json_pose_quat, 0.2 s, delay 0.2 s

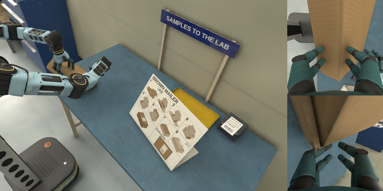R 592 -68 71, 12 64 -76, -2 77 64, 13, tips 18 -14 131, 19 15 131, -19 15 131, -19 -15 131. L 417 -20 172, 7 0 -100, 100 2 7, 56, tips 19 36 131, 19 -36 131, -19 -37 131, -19 36 132. Base. Camera -13 -930 956, 55 40 -73, 63 -77 6
{"right": {"position": [0.592, -0.068, 0.071], "rotation": [0.061, 0.010, 0.938, 0.341], "gripper": 0.013, "thumb": [0.018, -0.014, 0.131], "index": [0.019, 0.015, 0.131], "middle": [-0.019, 0.015, 0.131], "ring": [-0.019, -0.015, 0.131]}, "left": {"position": [0.417, -0.020, 0.172], "rotation": [0.023, 0.698, 0.715, 0.024], "gripper": 0.056, "thumb": [0.019, 0.036, 0.131], "index": [0.019, -0.036, 0.131], "middle": [-0.019, -0.037, 0.131], "ring": [-0.019, 0.036, 0.132]}, "base": [0.000, 0.000, 0.000]}

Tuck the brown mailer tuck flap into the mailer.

{"right": {"position": [0.586, -0.069, 0.069], "rotation": [0.061, 0.014, 0.938, 0.342], "gripper": 0.014, "thumb": [0.018, -0.015, 0.131]}, "left": {"position": [0.417, -0.021, 0.171], "rotation": [0.022, 0.698, 0.715, 0.024], "thumb": [0.019, 0.036, 0.132], "middle": [-0.019, -0.036, 0.131], "ring": [-0.019, 0.035, 0.131]}}
